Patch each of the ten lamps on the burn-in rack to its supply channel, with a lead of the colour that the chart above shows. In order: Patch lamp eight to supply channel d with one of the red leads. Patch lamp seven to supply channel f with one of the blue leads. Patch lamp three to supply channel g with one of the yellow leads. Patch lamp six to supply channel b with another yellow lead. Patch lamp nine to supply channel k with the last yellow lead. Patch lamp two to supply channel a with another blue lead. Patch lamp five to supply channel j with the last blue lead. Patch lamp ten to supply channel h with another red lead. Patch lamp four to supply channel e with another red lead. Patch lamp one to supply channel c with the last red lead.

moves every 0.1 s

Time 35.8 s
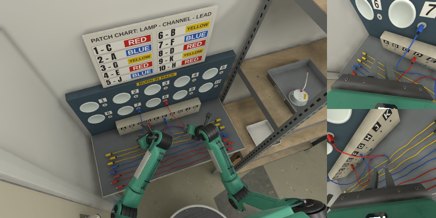C561 R537783371470586541591539487020e596788283 L464774354437571531568531566020e458771263

R527499509502517493500 L481507488506486498500
R527499509503517494500 L481507488507485498500e499504492
R527500509504517494500 L482507489507485499500
R527500510504516494500 L481507489507485499500
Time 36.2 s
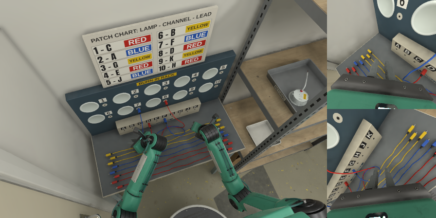C561 R547783375487586550589532467020e597788282 L457777350433570525554523581020e457773258

R527500510504515494500 L481507489507485499500
R528499510505516495500 L481506489506485499500
R527499509505516495500 L481506489507486498500
R527499510504515494500 L481507489507486498500
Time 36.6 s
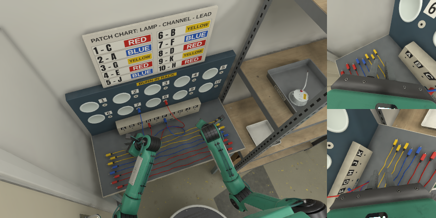C561 R559784379507583556581528449020e598789283 L448780345430570517535513593020e458776254

R527500512503515494500 L480507490507485499500
R527501513503516494503e503497512 L480507492506484498503
R526505515501516493500 L479510494506484498500
R526510518500516493500 L478514497505484498496e503500503
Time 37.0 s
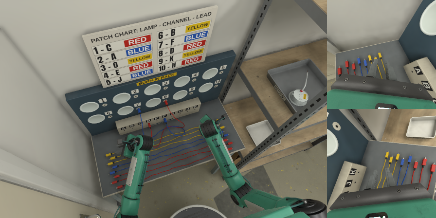C561 R572785387530579554568522430023e599787287 L438785342429571506510502600023e460778253

R525517519498517493496 L478520499504484497500e504499506
R523524518497517494500 L478524501504483496500e507499509
R521526518496517494500 L479527502503483496500e508498511
R520526517495516494500 L481526502503485497500
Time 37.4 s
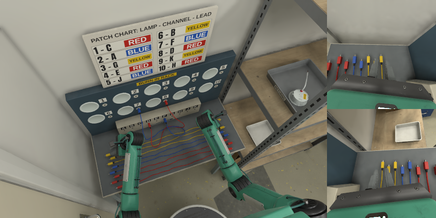C561 R581796395550577539549512414019e597784294 L428797342434574492484497599019e462777256

R517524514495515495500 L485523502501487497500
R513520511495513496500 L488519502500488498500
R507512506495509497500 L493511501498492498500
R503505502495506498500 L498505500497495498500
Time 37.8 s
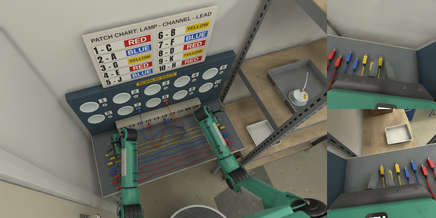C561 R586804399560576523534502406019e593779303 L423804343438576481469499595019e465775262

R501500500497503499500
hold
hold
hold
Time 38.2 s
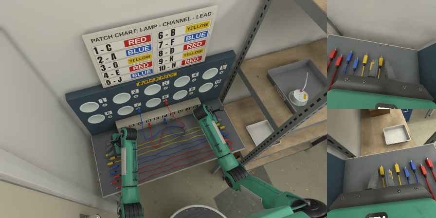C561 R586804399561576521532500405019e592777305 L423804343439577479468500595019e465775263

R503502501 L498501499
R505504502 L496504498
R506506502500501500500 L496506497
R505509501 L497508497
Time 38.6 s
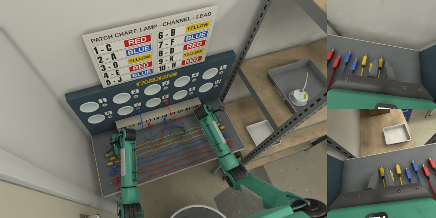C561 R587806400561576520532500405019e593777305 L422807343439577479468500595019e465775262

R504511500 L498511498
R502511499 L499511499
R501508499 L501508499
R500505499 L501505499
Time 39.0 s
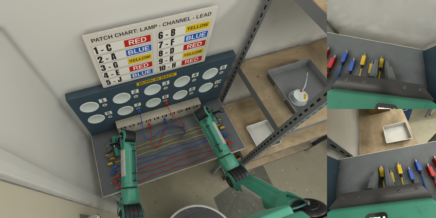C561 R588811400561576520532500405019e593777304 L421811343439577479468500595019e466775262

R500502499
hold
L501499500
R501499499500500500481 L501499500500500500481
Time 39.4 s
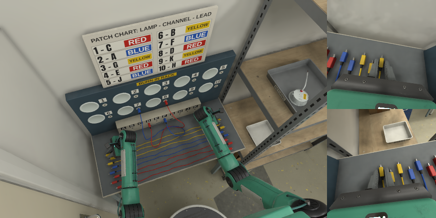C561 R588811400561576520532500405019e593778304 L421812343439577479468500595019e466775262

hold
hold
hold
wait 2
R501494500502498501500 L500493499502501501500
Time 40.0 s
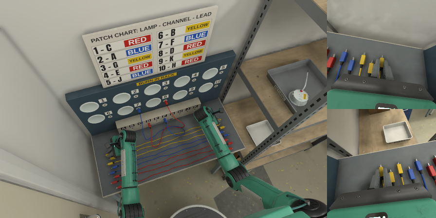C561 R588811400561576520532500405011e593778304 L421812343439577479468500595011e466775262

R501487499505496502500 L501486498503503502500
R500475495506494502500 L503475496504504502500
R498465491506492501500 L507464495504506502500e491501490
R493460484507488501500 L519459495504511503500
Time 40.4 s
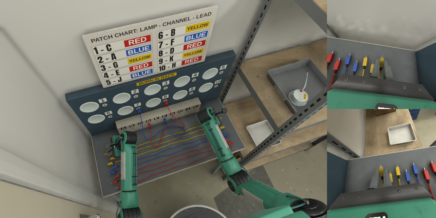C561 R588801399557576532540508409011e596781299 L423802342436576488475494597011e463777257

R486460478507484501500e512513480 L531459496504515504500
R482465475506483501500e512512481 L538461498504518504500
R480471476504483501500 L541464502503519503500
R476482481502483501500 L541469509502519502500
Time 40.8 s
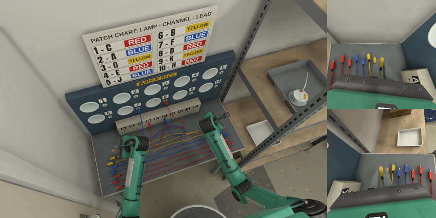C561 R580786389545573551561517422011e601787290 L438785341432573510501488599011e462779251

R474492485500483501500 L540473515502518502500e502497507
R473497487498484501500 L540475518502518501500e502495512
R473499487497485501500 L539475519501518500500
R473499487497485502500 L539474520501518500500
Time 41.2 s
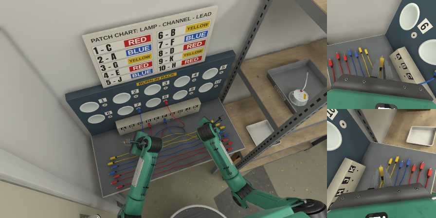C561 R568784383530575559578516439011e601788286 L455774349436571529528486595011e464778255

R473499487497484502500 L539475520501518500500
R473499488497483502500 L538475519501518500500
R473499488497483501500 L538476519501518500500e504490519
R474499489498483502500 L537475520501518500500
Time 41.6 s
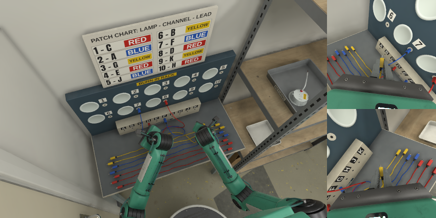C561 R556784378514578561590516459011e601789283 L471764358446571546552485584011e466775263

R473499489499482503500e506501499 L537476520500518500500
R474500489500482503500 L538475520500518500500
R474500489502481504500 L538475520500518500500
R474500488502481504500 L537475520500518499500
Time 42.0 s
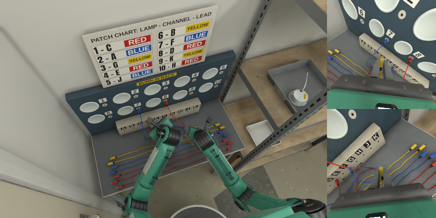C561 R545784374493578562597520486011e604790282 L488753367461571559573485567011e470770272

R474499489502481504500 L537476520500518499500
R473499491502481504500 L537475520500518499500e508483523
R473502493501481503500 L536476522499518499500
R472508502501482503500 L531478527498516499500
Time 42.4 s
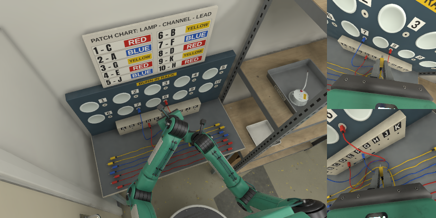C561 R533785370472576559596524514011e607790282 L503743377478572566588485545011e475763282

R471513513501484503500 L525481532498514499500
R474520527501489503500 L513487533497510500500
R479525535501494502500 L501493532497506500500
R484524536 L495498527
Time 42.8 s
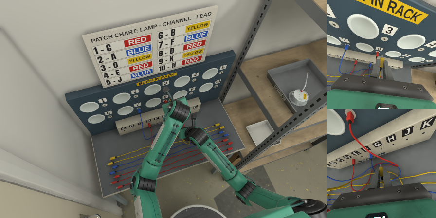C561 R521794380460574554591528531011e605787290 L510738392489575565594486532011e479753292

R489519530 L493500521499500499500
R494511519 L494500512
R498505509 L497499505
R500501503
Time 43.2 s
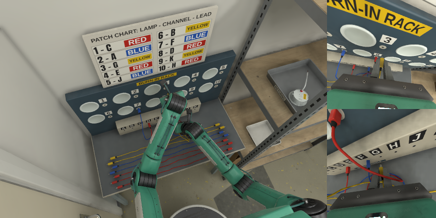C561 R518800390459574554591528531011e602785295 L507738398490576564594486532011e480749295

hold
L500499499
hold
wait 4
L499499498
